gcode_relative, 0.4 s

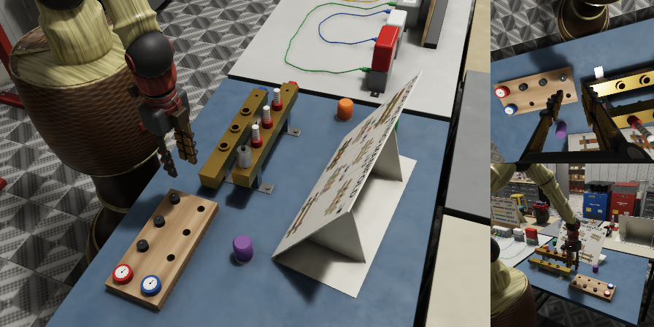R 464 -151 149, 0 1 -100, 3 100 1, 41. Base. Camera 1002 -612 859, -42 54 -73, 84 54 -8

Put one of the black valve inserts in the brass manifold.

G91 G1 X-14.8 Y-24.2 Z-46.3 A0.4 B0.1 C9.4 S40.6
